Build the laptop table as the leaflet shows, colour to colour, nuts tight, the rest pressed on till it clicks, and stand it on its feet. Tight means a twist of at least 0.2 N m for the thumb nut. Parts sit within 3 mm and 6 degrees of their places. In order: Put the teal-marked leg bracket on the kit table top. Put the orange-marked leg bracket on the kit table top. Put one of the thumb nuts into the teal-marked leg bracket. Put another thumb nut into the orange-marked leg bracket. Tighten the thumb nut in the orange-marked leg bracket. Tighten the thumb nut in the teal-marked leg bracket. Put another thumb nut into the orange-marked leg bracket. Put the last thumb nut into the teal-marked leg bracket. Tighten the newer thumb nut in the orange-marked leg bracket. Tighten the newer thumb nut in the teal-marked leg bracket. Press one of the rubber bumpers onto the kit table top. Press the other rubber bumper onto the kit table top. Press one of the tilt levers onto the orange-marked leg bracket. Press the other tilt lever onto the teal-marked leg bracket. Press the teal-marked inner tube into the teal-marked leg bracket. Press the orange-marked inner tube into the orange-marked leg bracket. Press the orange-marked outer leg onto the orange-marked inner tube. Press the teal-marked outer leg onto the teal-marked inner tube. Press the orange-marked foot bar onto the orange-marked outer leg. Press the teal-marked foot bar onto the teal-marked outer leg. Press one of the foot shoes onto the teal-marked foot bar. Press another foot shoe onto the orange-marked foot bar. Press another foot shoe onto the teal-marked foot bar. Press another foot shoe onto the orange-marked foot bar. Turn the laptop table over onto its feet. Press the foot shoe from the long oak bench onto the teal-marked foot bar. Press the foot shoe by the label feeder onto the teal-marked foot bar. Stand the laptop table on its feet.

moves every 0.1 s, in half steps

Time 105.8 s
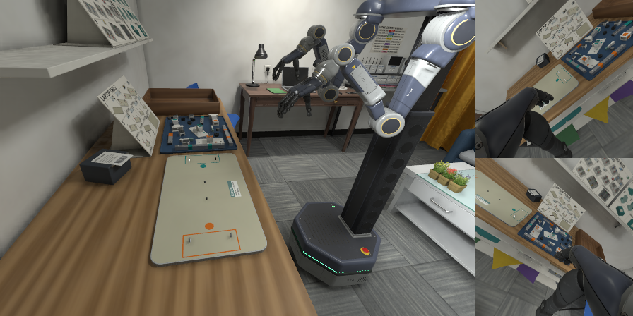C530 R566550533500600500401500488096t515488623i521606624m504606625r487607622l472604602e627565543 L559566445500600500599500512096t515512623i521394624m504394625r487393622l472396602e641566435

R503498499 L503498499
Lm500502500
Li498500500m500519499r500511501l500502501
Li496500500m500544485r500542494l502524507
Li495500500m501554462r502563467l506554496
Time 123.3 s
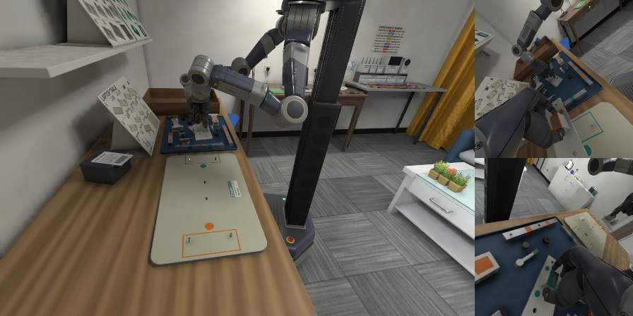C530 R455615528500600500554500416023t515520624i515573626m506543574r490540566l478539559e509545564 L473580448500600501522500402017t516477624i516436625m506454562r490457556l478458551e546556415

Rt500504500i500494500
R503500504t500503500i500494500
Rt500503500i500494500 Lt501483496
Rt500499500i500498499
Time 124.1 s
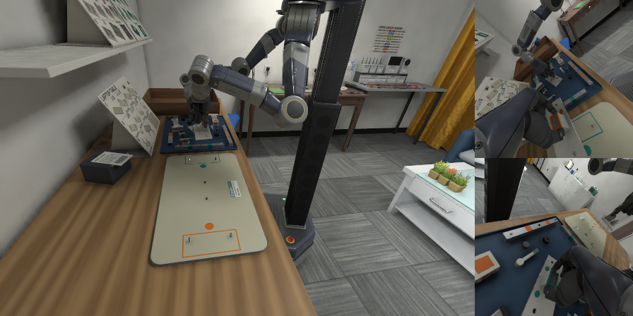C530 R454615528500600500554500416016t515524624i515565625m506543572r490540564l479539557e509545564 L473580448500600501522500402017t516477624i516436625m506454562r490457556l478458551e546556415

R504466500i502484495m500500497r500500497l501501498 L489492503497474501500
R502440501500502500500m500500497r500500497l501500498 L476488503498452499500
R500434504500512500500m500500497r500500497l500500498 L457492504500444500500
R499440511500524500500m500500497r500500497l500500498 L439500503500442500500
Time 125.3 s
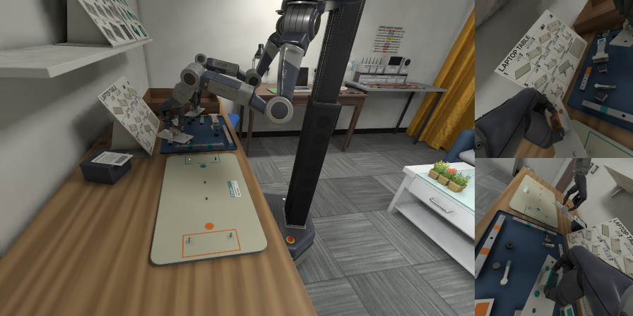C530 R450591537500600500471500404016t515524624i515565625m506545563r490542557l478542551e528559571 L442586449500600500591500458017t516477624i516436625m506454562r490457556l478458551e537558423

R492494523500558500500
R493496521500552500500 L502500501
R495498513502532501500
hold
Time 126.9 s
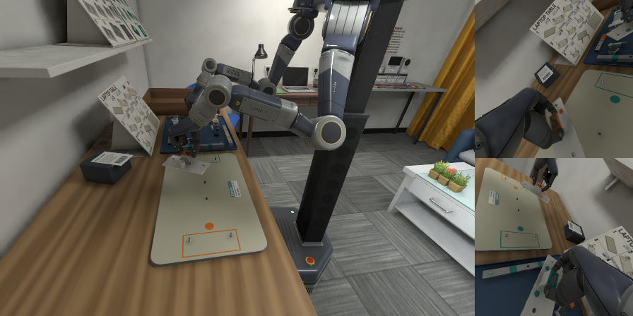C530 R460591485500600501450501413016t515524624i515565625m506545563r490542556l478542551e542563525 L467586393500600500596500471017t515477624i516436625m506454562r490457556l478458551e565558380

B474555530
B476552528
B479546524
B482539520
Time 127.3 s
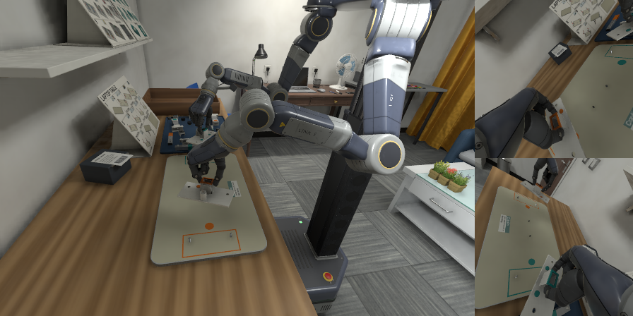C530 R472591450499600501458501409016t515524624i515565625m506545563r490542556l478542551e550563498 L487587359500600500598500479017t515477624i516436625m506454562r490457556l478458551e585558355

B486530516
B491521511
B496510505
Lt503483496
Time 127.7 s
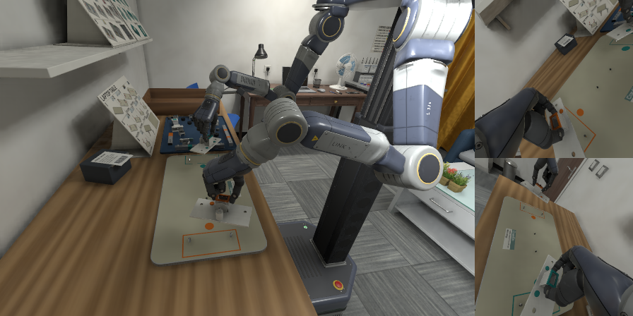C530 R478591437499600501461501408016t515524624i515565625m506545563r490542556l478542551e554562486 L496586346500600500599500483017t515477624i516436625m506454562r490457556l478458551e594558345

hold
R503500504498500499500
R505496498
hold
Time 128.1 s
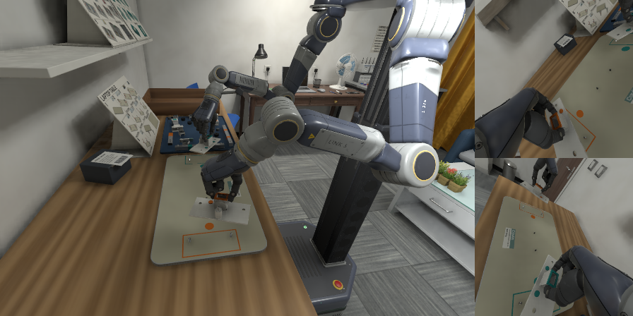C530 R477591438500600500461500408016t515524624i515565625m506545563r490542556l478542551e554563487 L495586347500600499598500483017t516477624i516436625m506454562r490457556l478458551e594558346

hold
R502500501
hold
hold
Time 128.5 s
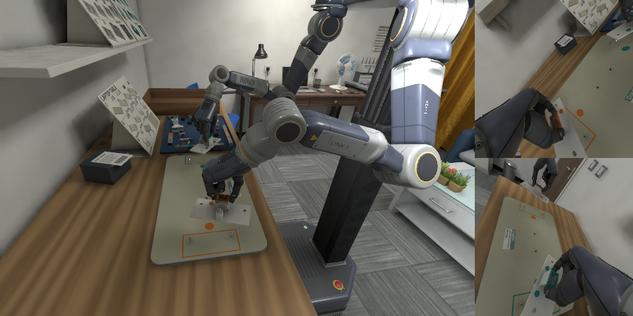C530 R477591437500600500461500408016t515524624i515565625m506545563r490542556l478542551e554563487 L495587347500600500598500483017t516477624i516436625m506454562r490457556l478458551e594558346

R501494503500504500500 L499502502500496500500
R498470508500522500500 L484524496500480500500
R493448512500540500500 L470550492500462500500
R490452515500550500500t502517496i503485496r500501499 L473568494500454500500
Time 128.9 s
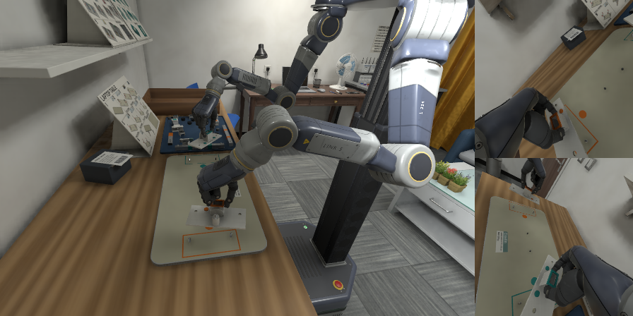C530 R476585439500600500446500416016t515524624i515565625m506545563r490542556l478542551e555563486 L491592346501600500600499498017t516477624i516436625m506454562r490457556l478458551e592560348

R489470517500552500500 L483574497499458502500
R488490518499550502500 L493564501499474502500
R488510518501550503500 L499548502
R490534517502552501500 L502524501
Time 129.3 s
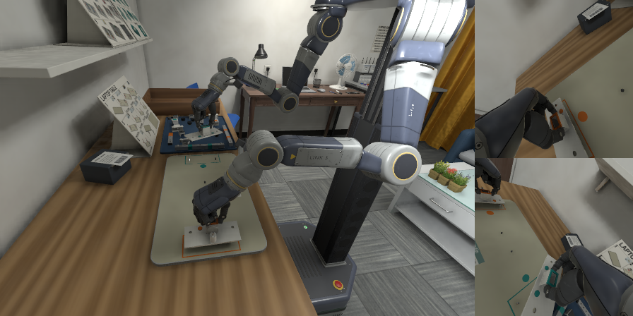C530 R473582442500600500421500439015t515524624i516566625m506545563r490543556l478542551e558564485 L489605345501600500598499518017t516477624i516436625m506454562r490457556l478458551e592562354

R491558516500552500500
R491580516500548500500
R492590514500544500500
R495580509499528502500
